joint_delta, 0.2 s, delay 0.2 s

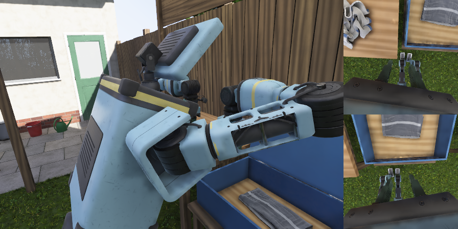R joints 137 41 -98 128 106 -85 76, 366 -143 425, 1 0 -100, 17 -98 0, 45. L joints 131 38 -92 127 105 -89 78, 363 130 426, -1 1 -100, -18 -98 -1, 43. Torso joints 420. Base. Camera -155 -644 776, 45 85 -28, 87 -48 -6

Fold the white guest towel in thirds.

R500499500500500500501500 L500502500501500500499500 B495567502
